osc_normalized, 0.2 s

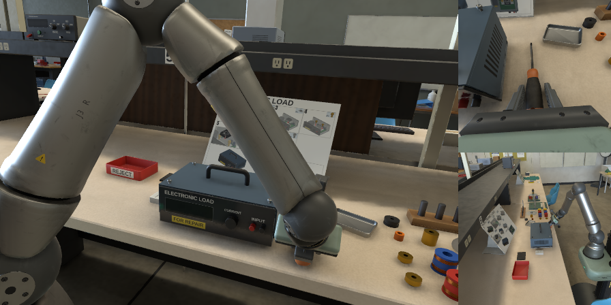R 378 -370 21, 72 -2 -70, -3 -100 0, 40. Base. Camera -194 -362 388, 91 28 -30, 31 -95 6

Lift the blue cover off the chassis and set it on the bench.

[-0.077, 0.003, 0.177, 0.000, 0.000, 0.000, 0.19, 0.000, 0.000, 0.000]
